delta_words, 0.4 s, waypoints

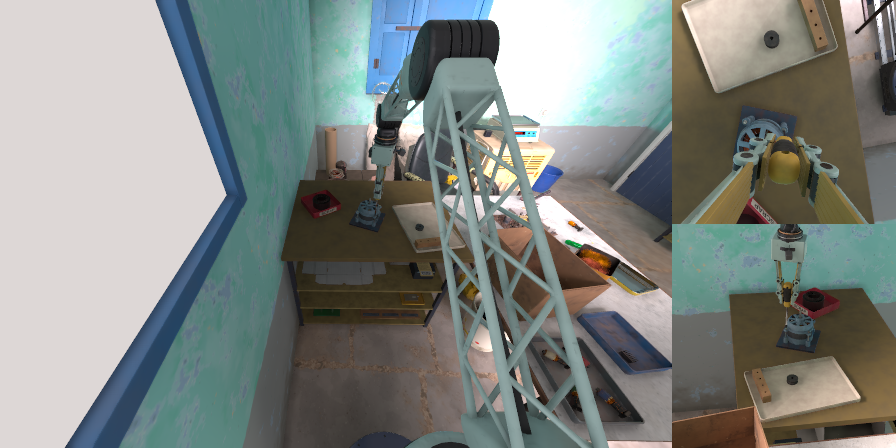R 200 614 932, 0 100 -1, -33 0 -94, 29. Base. Camera 837, 0 66 75, 100 0 0

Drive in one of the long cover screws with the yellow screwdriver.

R down 4 ccw 31 close 29 B500500500
